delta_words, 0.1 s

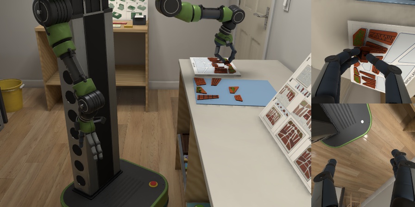R -264 696 1005, 5 99 -14, 64 -14 -76, 126, tips 0 -75 146, 12 74 147, -12 74 147. L 376 457 1496, 26 96 8, -97 26 2, 15, tips 0 15 144, 12 -16 146, -12 -18 146. Base. Camera 1347, 0 43 90, 100 -1 0

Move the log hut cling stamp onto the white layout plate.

Ri500500500m500500500 L left 5 down 7 away 64 tipnear 1 tipleft 7 close 15t500491496i500508497m500508498 B500500500
